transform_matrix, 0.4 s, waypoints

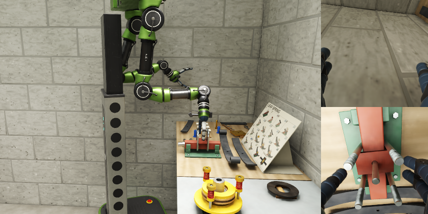R 340 -348 952, 0 1 -100, 35 94 1, 85, tips 0 -52 145, 12 51 147, -12 51 147. L 487 219 1201, 99 0 -14, -14 0 -99, 126, tips 0 75 145, 12 -74 147, -12 -74 147. Base. Camera -294 -1599 1435, 29 93 -23, 96 -29 1
right matrix: -0.936 0.352 0.003 0.340 0.352 0.936 0.011 -0.348 0.001 0.011 -1.000 0.952; gripper: 0.085; thumb: 0.000 -0.052 0.145; index: 0.012 0.051 0.147; middle: -0.012 0.051 0.147
left matrix: 0.001 -0.142 0.990 0.487 -1.000 -0.002 0.000 0.219 0.002 -0.990 -0.142 1.201; gripper: 0.126; thumb: 0.000 0.075 0.145; index: 0.012 -0.074 0.147; middle: -0.012 -0.074 0.147
base: 0.000 0.000 0.000

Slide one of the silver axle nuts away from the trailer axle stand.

right matrix: -0.994 0.108 -0.001 0.364 0.108 0.994 0.020 -0.313 0.003 0.020 -1.000 1.027; gripper: 0.074; thumb: 0.000 -0.043 0.145; index: 0.012 0.043 0.147; middle: -0.012 0.043 0.147
left matrix: 0.001 -0.142 0.990 0.486 -1.000 -0.002 0.000 0.219 0.002 -0.990 -0.142 1.201
